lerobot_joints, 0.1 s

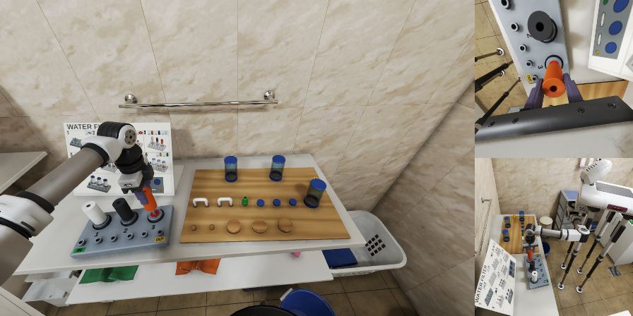R joints -109 100 86 99 80 93 71, 506 436 965, -1 0 -100, 88 47 -1, 37. Torso joints 625. Base. Head 20 39. Camera 250 29 1428, 73 27 -63, 34 -94 0
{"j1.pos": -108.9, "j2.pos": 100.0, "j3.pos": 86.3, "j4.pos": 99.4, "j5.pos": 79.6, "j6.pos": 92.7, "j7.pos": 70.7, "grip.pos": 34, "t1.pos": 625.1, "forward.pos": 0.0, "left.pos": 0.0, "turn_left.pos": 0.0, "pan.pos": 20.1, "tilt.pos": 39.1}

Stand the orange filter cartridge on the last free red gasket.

{"j1.pos": -108.9, "j2.pos": 98.7, "j3.pos": 87.8, "j4.pos": 100.2, "j5.pos": 81.0, "j6.pos": 91.3, "j7.pos": 70.3, "grip.pos": 25, "t1.pos": 625.1, "forward.pos": -0.2, "left.pos": 0.1, "turn_left.pos": 0.0, "pan.pos": 20.1, "tilt.pos": 39.1}
